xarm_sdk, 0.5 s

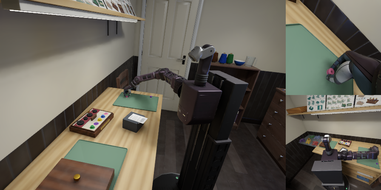R 350 -657 18, 0 0 -100, 93 -37 0, 9, tips 13 24 105, 13 54 106, 6 36 62, -8 34 55, -18 33 50. Base. Camera 566 743 669, -24 -88 -41, -97 22 8
arm.set_servo_cartesian([349.9, -656.5, 17.9, 179.8, -0.1, 68.2])
arm.set_gripper_position(95)
arm.move_thumb(12.7, 23.8, 104.8)
arm.move_index(12.6, 54.4, 105.7)
arm.move_middle(5.5, 36.4, 62.4)
arm.move_ring(-8.0, 34.1, 55.0)
arm.move_little(-17.8, 33.2, 49.8)
base.move(0.0, 0.0, 0.0)

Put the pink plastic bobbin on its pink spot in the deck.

arm.set_servo_cartesian([352.5, -653.1, 40.3, 179.8, -0.1, 68.2])
arm.set_gripper_position(0)
arm.move_thumb(13.8, 31.1, 102.5)
arm.move_index(13.9, 47.1, 103.3)
arm.move_middle(5.6, 36.5, 56.9)
arm.move_ring(-8.0, 34.2, 50.7)
arm.move_little(-18.0, 33.3, 46.1)
base.move(0.0, 0.2, 0.0)
